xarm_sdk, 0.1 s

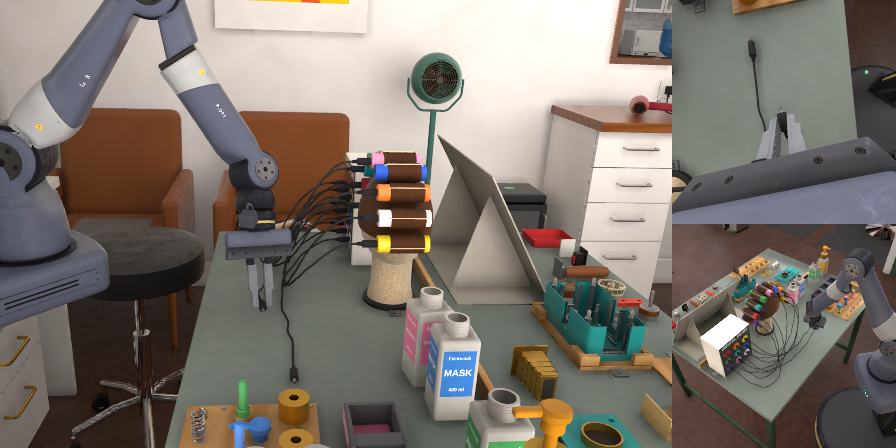R 275 -364 67, -24 -31 -92, -79 62 0, 12. Base. Camera -439 -1042 545, 76 56 -32, 60 -80 4
arm.set_servo_cartesian([274.7, -364.0, 67.5, -179.9, -23.1, -128.1])
arm.set_gripper_position(94)
base.move(0.0, 0.0, 0.0)

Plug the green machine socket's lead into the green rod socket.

arm.set_servo_cartesian([298.0, -353.2, 110.1, -180.0, -23.1, -118.5])
arm.set_gripper_position(1)
